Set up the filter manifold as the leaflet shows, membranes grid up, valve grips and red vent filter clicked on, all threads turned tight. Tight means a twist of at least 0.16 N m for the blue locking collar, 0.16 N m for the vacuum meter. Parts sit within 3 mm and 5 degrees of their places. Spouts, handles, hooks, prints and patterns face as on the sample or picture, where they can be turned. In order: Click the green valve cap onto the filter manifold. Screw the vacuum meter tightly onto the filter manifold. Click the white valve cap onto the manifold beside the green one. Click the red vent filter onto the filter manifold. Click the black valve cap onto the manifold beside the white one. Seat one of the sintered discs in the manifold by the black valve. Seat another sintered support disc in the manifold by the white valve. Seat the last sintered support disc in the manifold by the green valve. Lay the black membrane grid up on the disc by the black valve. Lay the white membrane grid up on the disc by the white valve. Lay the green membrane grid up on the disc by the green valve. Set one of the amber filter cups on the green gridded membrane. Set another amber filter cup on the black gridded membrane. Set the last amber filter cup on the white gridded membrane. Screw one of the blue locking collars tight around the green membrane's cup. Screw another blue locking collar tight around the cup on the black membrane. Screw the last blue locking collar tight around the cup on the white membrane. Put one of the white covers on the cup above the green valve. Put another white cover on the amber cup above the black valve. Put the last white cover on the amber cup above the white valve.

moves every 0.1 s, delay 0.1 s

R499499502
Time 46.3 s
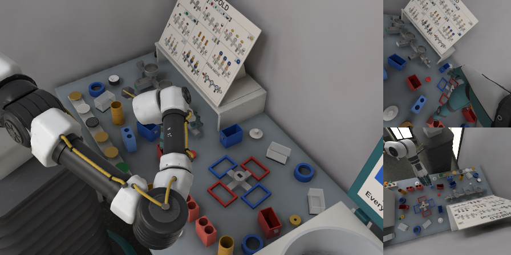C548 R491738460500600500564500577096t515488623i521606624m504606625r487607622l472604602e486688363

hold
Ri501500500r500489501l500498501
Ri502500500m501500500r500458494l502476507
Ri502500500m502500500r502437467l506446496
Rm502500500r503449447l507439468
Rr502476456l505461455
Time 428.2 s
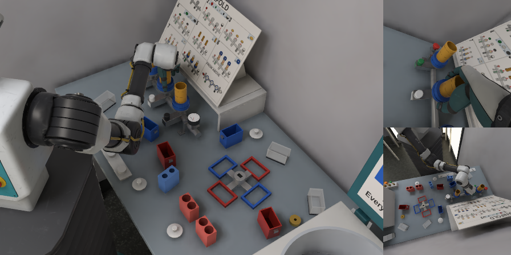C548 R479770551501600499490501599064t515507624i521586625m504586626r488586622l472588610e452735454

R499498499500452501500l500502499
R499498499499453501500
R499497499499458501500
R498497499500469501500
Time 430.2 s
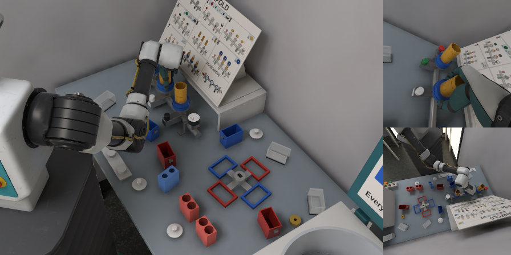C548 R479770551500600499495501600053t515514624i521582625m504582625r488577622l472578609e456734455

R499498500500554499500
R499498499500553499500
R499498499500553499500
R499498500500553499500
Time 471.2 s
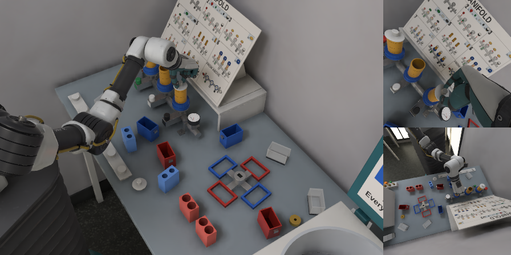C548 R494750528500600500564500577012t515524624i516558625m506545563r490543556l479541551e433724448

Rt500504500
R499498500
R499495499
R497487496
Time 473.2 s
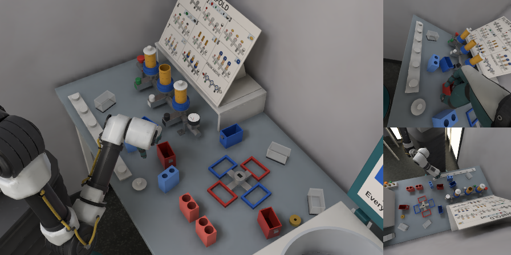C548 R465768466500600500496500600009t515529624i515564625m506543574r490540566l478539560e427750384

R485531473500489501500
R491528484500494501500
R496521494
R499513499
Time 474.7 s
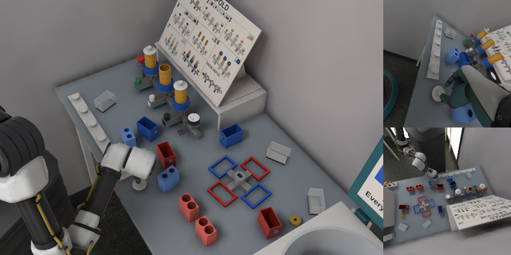C548 R460784456500600500483500599009t515529624i515564625m506543574r490540566l478539560e426747366

Rt500497500i500503500
hold
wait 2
R500502501
R501506502499499499500
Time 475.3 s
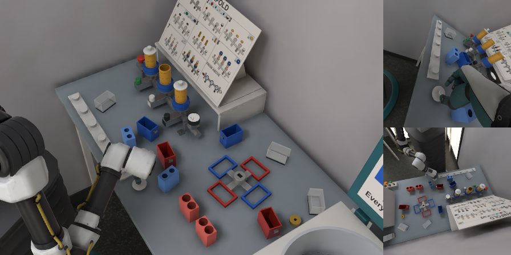C548 R460784456500600500483500599014t515526624i516567625m506544574r490540566l478539560e426747366

R501510502
R500512501
R500512501
R499510501
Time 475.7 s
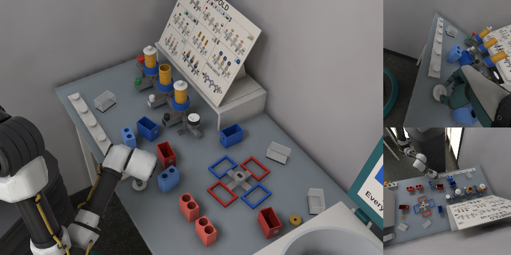C548 R460788456500600499482501598014t515526624i516567625m506544574r490540566l478539560e424747367

R499506501
hold
hold
Rt500502500i499500500
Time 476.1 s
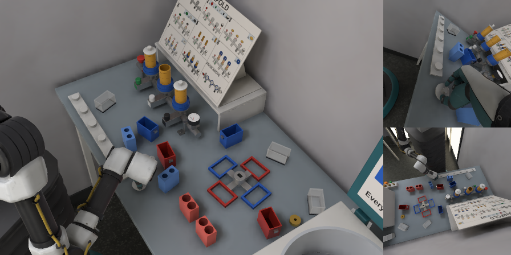C548 R460791456500600499482501598014t515526624i516567625m506544574r490540566l478539560e423747368

Rt500505500i500496500
Rt500505500
Rt500505500i500495500
Rt500499500i500499500
Rt500504499i500495499m500500499
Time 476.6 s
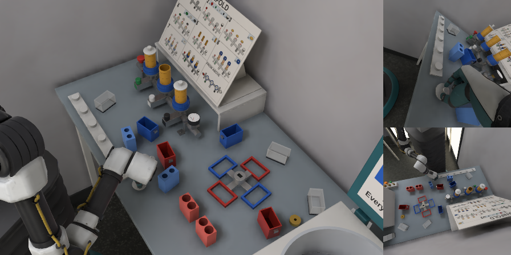C548 R460791456500600500482501598006t515532624i515563625m506544574r490540566l478539560e423747368

Rt501509498i501491498m500500497r500500497l501500498
R500498501t501511497i501490497l501500497
R500495501t501510497i502490497m500500497r500500497
R500487502t501510497m500500497r500500497l501500497
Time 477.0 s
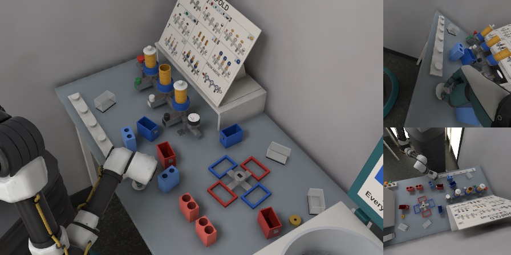C548 R461791456500600499482501598002t515534624i516560625m506544572r490540563l479539557e423747368

R499478503m500500497r500500497
R501468510500501500500m500500497r500500497l501500498
R503460521500502500500m500500497r500500497l500500498
R505460533500504500500
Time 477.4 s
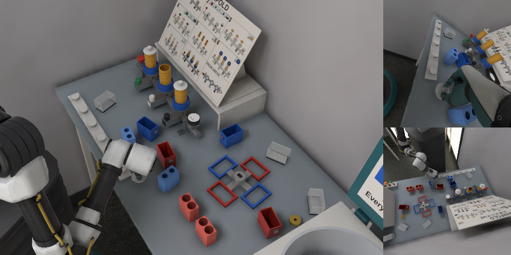C548 R461781459501600500483500599002t515534624i516560625m506544568r490540560l479539555e426747369

R506465542500505500500m500500497r500501498l500501498
R508470549500505500500
R508476551499505500500m500500497r500501498
R509478552500505500500m500501498l500501499
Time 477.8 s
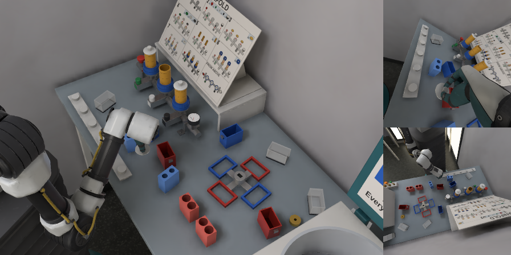C548 R464767477500600500490500599002t515534624i516560625m506544565r490541558l479540552e425750392

R508478552500506500500
R508478552500506500500r499501499
R508478552500506499500
R508479551500505499500r499502499l500501499
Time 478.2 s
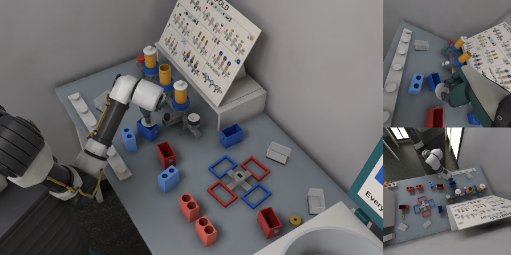C548 R468759498499600499498501600003t515534624i516560625m506545563r490541556l479541552e424745419

R508479551501505499500
R508478551501506499500
R508478551501506499500
R508478551501506499500
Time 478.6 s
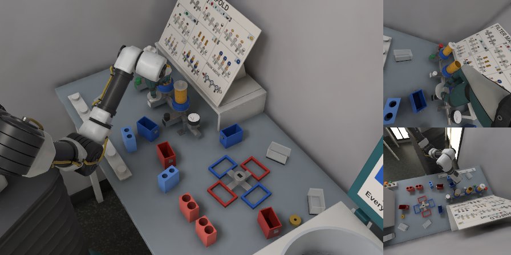C548 R472750520500600499506501600003t515534624i516560625m506545563r490543556l478542551e426735438

R508479551500506500500
R508481551500506500500
R508484550501505499500
R506493540501504499500
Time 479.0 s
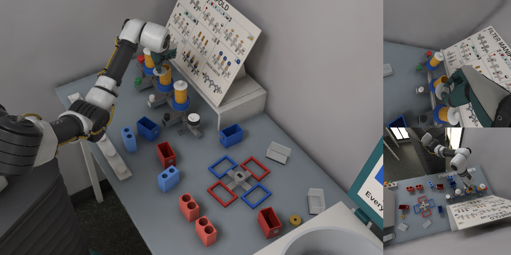C548 R476743542500600498514502599003t515534624i516560625m506545563r490543556l478542551e431718454

R503503525
R501508512
R500507503
R500504500501501500500
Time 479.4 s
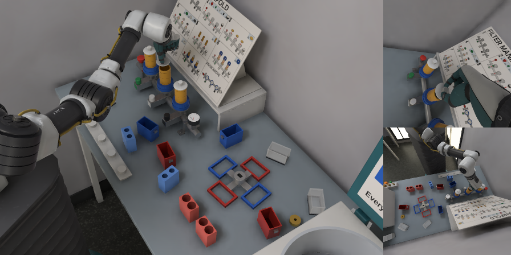C548 R478744552500600499516501599003t515534624i516560625m506545563r490543556l478542551e435706461

hold
R499500499
hold
hold
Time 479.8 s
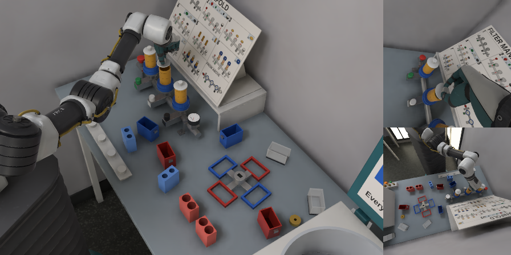C548 R478745551500600499517501599003t515534624i516560625m506545563r490543556l478542551e435707461

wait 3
R498498499
R498497498
hold
hold
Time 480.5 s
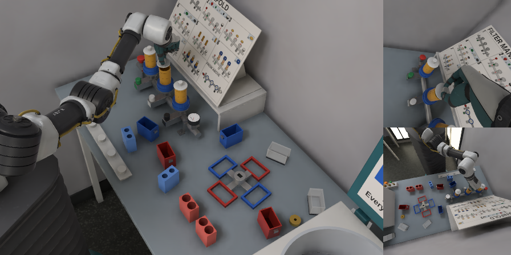C548 R478745551500600499517501599003t515534624i516560625m506545563r490543556l478542551e434707460

hold
R499500500
R500502500
R500503499501500500500
R500502499
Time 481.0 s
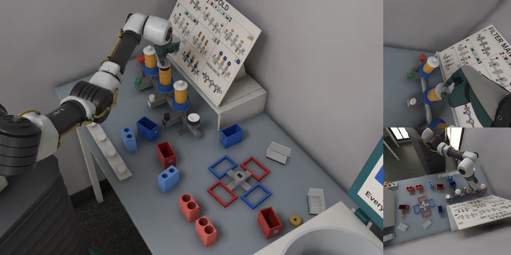C548 R478746551500600499517501599003t515534624i516560625m506545563r490543556l478542551e435707460

R499503499
R499503500
R498503500
R498502500
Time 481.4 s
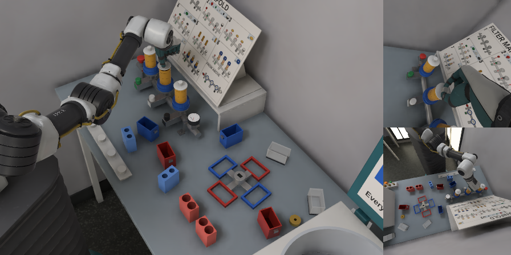C548 R479748551500600500517500599003t515534624i516560625m506545563r490543556l478542551e435708460

R498503499
R498504499
hold
Rt502510498i501490497
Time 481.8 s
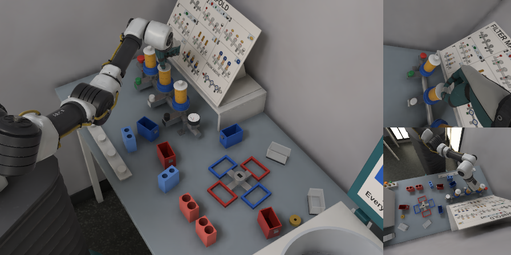C548 R478750551500600500517500599003t515534624i516560625m506545563r490543556l478542551e435708460

R499499500
hold
Rt502509497i501491497
Rt501504499i501495499
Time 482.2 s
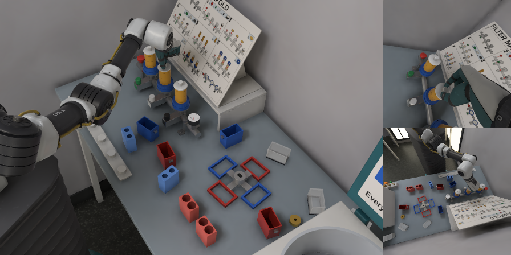C548 R478750551500600500517500599003t516534624i516560625m506545563r490543556l478542551e435708460

Rt500499500i500501500
Rt500498500i500502500
Rt500496500i500504500
Rt500488500i500512500m500499503r500499502l500499502
Rt499478500i499522500m500498504r500499504l500499503
Rt499477499i499523499m500498507r501497505l501498506
Rt499490499i499512499m500499507r500499506l500499504
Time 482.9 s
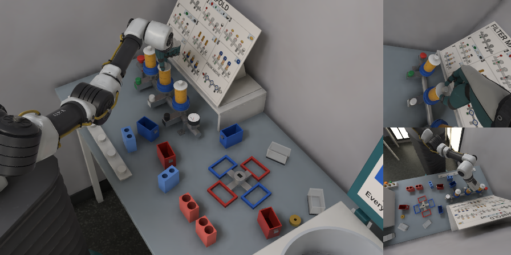C548 R478750551500600500517500599020t516522625i516572625m506544565r490542558l478541552e435708460

Rt500499500i499500500m500501506l500500503
Rt500504501i500495501m500501504r500500504l500500502
Rr500500502
Rt500502500r500500502l501500501
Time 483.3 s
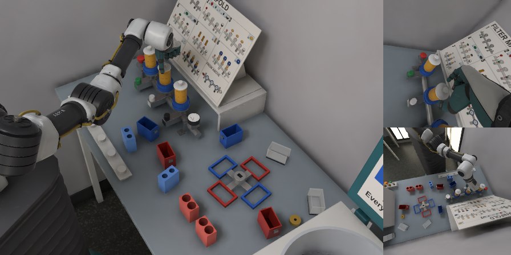C548 R479750551500600500517500599035t515513624i515582625m506543573r490541564l478540557e435708460

R498497499i500499500l501500501
R498496499r500500501
R498491498
R497484496l500499501
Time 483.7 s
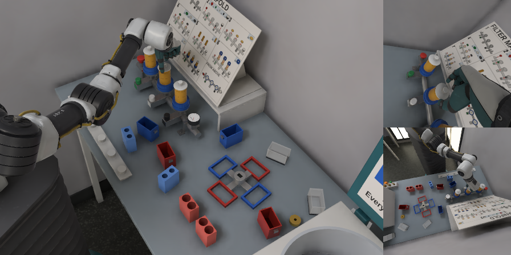C548 R478749551500600500517500599032t515515624i515580625m506543574r490540566l479540559e435708460

R493475490
R488469482
R485467476
R485468475
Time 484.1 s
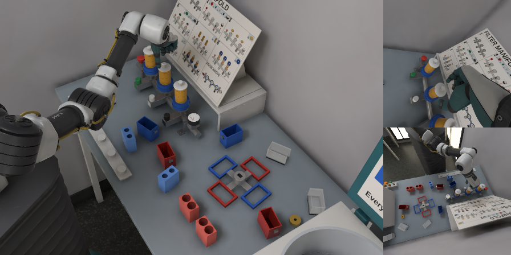C548 R475739546500600501517499599032t515515624i515580625m506543574r490540566l478539559e432712458

R487474479
R491483485
R495490491
hold
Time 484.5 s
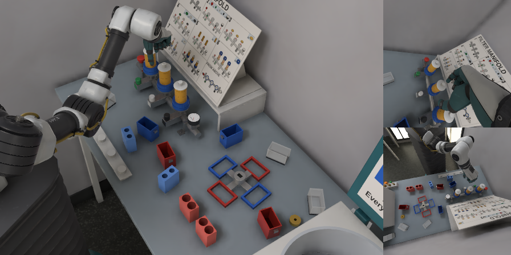C548 R471730538500600501517499599032t515515624i515580625m506543574r490540566l478539559e428716457

hold
hold
R498498500
hold
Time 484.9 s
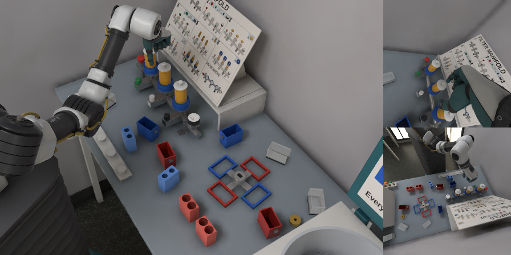C548 R471730538500600500517500599032t515515624i515580625m506543574r490540566l478539559e428716456

hold
hold
hold
hold
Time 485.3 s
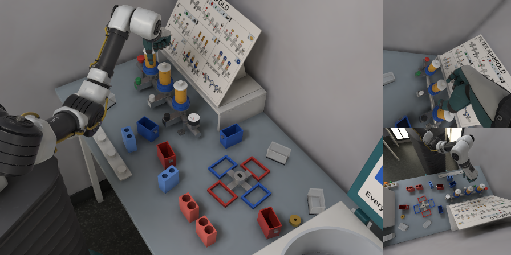C548 R471730538500600500517500599032t515515624i515580625m506543574r490540566l478539559e428716457

hold
hold
hold
hold
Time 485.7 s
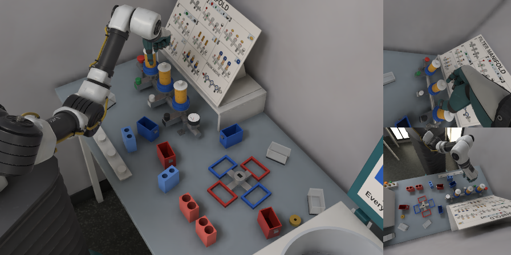C548 R471730538500600500517500599032t515515624i515580625m506543574r490540566l478539559e428716457

done
